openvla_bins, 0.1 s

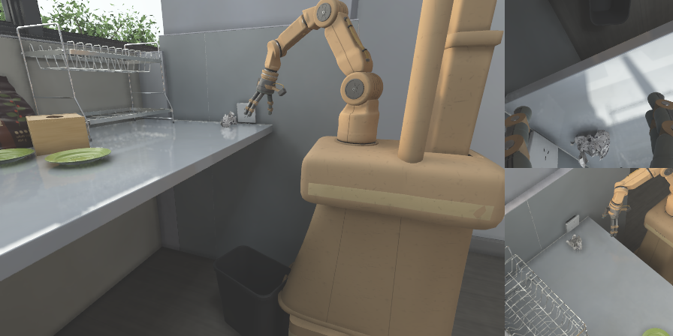R 27 -212 1019, -25 87 43, -68 16 -72, 106, tips 0 -64 122, 10 62 123, -10 63 123. Camera 957, -1 -95 -30

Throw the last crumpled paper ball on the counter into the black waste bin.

113 119 135 136 134 136 255 128 128 128 128 128 128 128 128 128
